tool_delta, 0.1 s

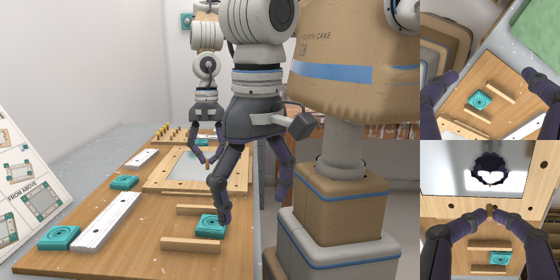R -15 281 719, -2 99 -14, 99 0 -14, 5, tips 0 -11 145, 0 10 146. L 54 204 354, 0 100 0, -84 0 -54, 80, tips 0 48 146, 0 -48 146. Base. Camera 374, -1 30 95, 100 3 0

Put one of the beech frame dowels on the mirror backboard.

R479510512500499500495t500509496i500486493 L500500500500500500501t500500500i500500500
